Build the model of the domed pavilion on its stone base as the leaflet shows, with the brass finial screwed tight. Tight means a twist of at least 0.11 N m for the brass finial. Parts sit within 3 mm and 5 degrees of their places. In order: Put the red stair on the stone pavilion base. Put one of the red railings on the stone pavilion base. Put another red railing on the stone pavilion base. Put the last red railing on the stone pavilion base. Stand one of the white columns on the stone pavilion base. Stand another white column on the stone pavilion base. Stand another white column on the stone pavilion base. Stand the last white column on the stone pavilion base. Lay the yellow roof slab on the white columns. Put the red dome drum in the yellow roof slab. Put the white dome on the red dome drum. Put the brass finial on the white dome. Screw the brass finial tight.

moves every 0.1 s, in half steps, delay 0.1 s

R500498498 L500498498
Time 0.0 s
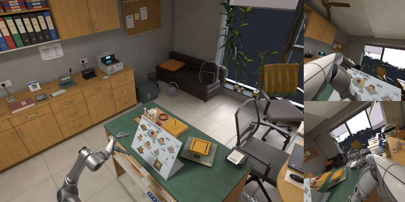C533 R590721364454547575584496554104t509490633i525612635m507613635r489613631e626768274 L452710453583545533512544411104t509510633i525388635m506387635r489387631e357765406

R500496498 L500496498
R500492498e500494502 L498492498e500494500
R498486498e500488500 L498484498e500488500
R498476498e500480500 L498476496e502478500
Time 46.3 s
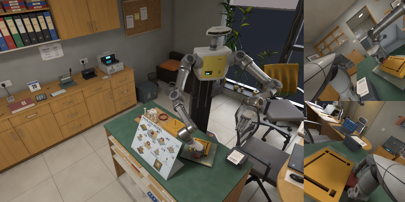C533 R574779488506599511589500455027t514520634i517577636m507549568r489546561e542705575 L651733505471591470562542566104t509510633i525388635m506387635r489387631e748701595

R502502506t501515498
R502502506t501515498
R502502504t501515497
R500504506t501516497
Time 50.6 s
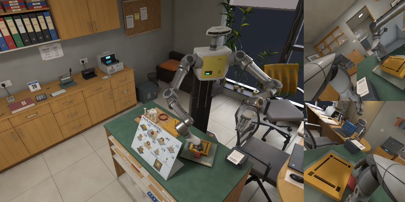C533 R570769493506599511589500454085t509495634i522608636m504584632r489543572e529705582 L651733505471591470562542566104t509510633i525388635m506387635r489387631e748701594

Rm503518501
hold
hold
R498482504t501503501i500497501m500498500
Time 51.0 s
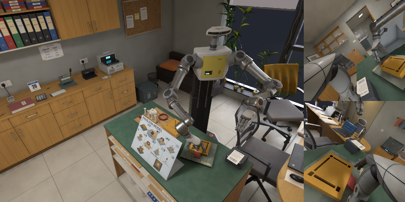C533 R570769493506599511589500454104t509490633i525612635m507612636r489543572e529705582 L651733505471591470562542566104t509510633i525388635m506387635r489387631e748701594

R496466506500502500500t501507501i500493501m500494500
R490458510498506500500t502510500i500490500m500491499
R487462519496512500500t502511500i500489500m500489500
R479468527492516500500t502509500i501491500m500489500e448498536
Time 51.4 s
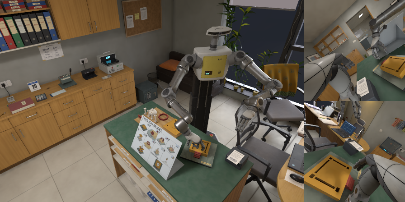C533 R569764494506599510588500452089t510499634i525603636m507605635r489543572e526704583 L651733505471591470562542566104t509510633i525388635m506387635r489387631e748701594

R472476533490520500500t501509500i501491500m500489500
R464482540486526501500t502510500i500490500m500489500
R460486546484530501500t502510500i500490500m500489500
R460488548480530503500t502510500i500490500m500489500
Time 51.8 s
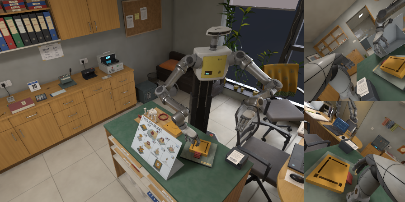C533 R562759500505600501579496438064t512511634i526591636m507591635r489543572e513705595 L651733505471591470562542566104t509510633i525388635m506387635r489387631e748701594

R462490548478530503500t502510500i500489500m500489500
R464492546476530503500t502509500i500489500m500489500
R462494546476530503500t501509500i500489500m500489500
R462496546476532501500t501509501i500494500m500495500
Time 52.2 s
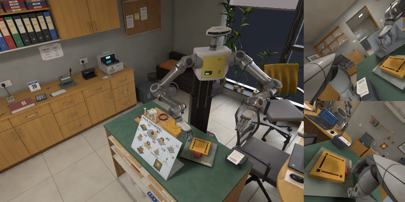C533 R554757509502599484564487424039t514522634i526577636m507577636r489543572e502709613 L651733505471591470562542566104t509510633i525388635m506387635r489387631e748701594

R460498548478532501500t501504500
R458498550480534501500t500505499i499494499m500495499r500500499
R456498550482534501500t500501500i500498500m500498500r500501500
R452500552488536499500t500504499i500497499m500498499
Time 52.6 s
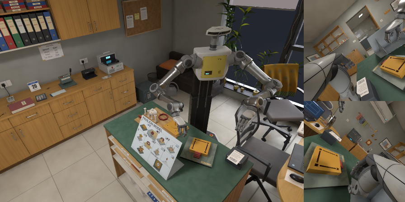C533 R546756518496595470545475414025t515530634i525570635m507571635r489543571e501719632 L651733505471591470562542566104t509510633i525388635m506387635r489387631e748701594

R448500554492538496500t501513497i500495498m500495498r500501498
R446500555496538496500t500499500i500501500m500499500r500499500
R446500555500538494500t499497501m500501501r500499500
R446500553504538492500
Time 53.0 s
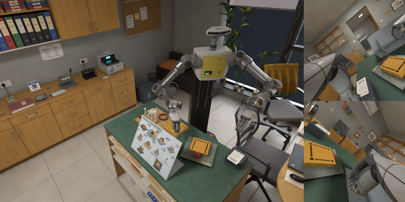C533 R535755528491594467521469407017t516535633i525568635m507568634r489543571e506729649 L651733505471591470562542566104t509510633i525388635m506387635r489387631e748701594

R446502553506538492500
R446502553506540492500
R446502553508540492500
R448504552510538492500
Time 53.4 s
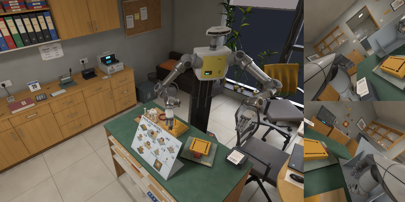C533 R524756539490595472494471404024t515531634i525570635m507570635r489543571e511734660 L651733505471591470562542566104t509510633i525388635m506387635r489387631e748701594

R448504552512536491500
R448504550512536489500
R448506548514536489500
R450506548516536489500
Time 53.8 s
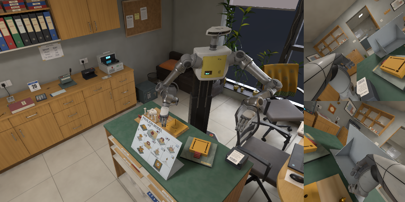C533 R514756550492598481468479408024t515531634i525570635m507570635r489543571e514736667 L651733505471591470562542566104t509510633i525388635m506387635r489387631e748701594

R450506548516536489500
R450508548514536489500
R450512548514536491500
R452514548514536493500
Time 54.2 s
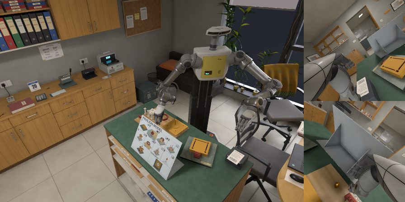C533 R504758559497600491445491417024t515531634i525570635m507570635r489543571e516737669 L651733505471591470562542566104t509510633i525388635m506387635r489387631e748701594

R456516546512532495500
R462522540508528498500
R469528531506522498500
R479536523504516500500
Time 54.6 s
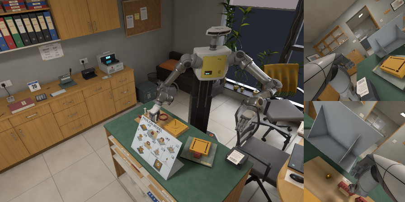C533 R495762568499600498428498430024t515531634i525570635m507570635r489543571e518738671 L651733505471591470562542566104t509510633i525388635m506387635r489387631e748701594

R489542515502510500500
R496540508
R500530506
R500516504
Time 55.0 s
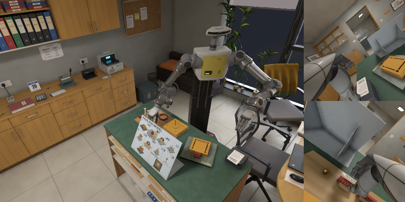C533 R493770570500600499424499435024t515531634i525570635m507570635r489543571e522740673 L651733505471591470562542566104t509510633i525388635m506387635r489387631e748701594

hold
hold
R502498502500502500500
hold
hold
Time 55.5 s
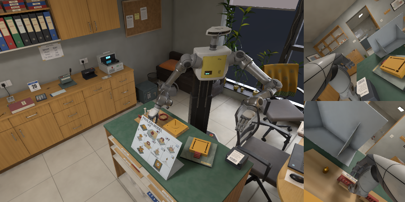C533 R492771570500600499424499435024t515531634i525570635m507570635r489543571e523741673 L651733505471591470562542566104t509510633i525388635m506387635r489387631e748701594

hold
hold
R502498502
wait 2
R502506500
R502514500500498500500
R502522502
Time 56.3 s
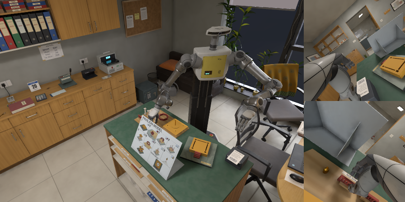C533 R493772570500600499424499435024t515531634i525570635m507570635r489543571e523741673 L651733505471591470562542566104t509510633i525388635m506387635r489387631e748701594

R500526502e504502502
R500522502e502502500
R500514502e502502498
Re504502498
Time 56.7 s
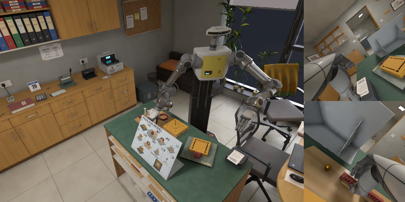C533 R493777570500600499424499435024t515531634i525570635m507570635r489543571e524741674 L651733505471591470562542566104t509510633i525388635m506387635r489387631e748701594

R502500502
hold
hold
Rt502512499i500493499m500492497
